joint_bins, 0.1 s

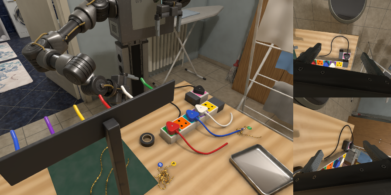R joints 58 59 -58 96 -73 37 91, 451 -273 146, -18 81 -55, -50 40 76, 110. L joints 135 0 -96 124 -57 34 -139, 317 -6 329, 0 0 -100, 0 100 0, 110. Torso joints 698. Camera 1050 -551 618, -69 39 -61, 51 86 -2

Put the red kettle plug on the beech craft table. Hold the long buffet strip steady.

144 115 108 120 128 131 119 255 128 128 128 128 128 128 128 255 129
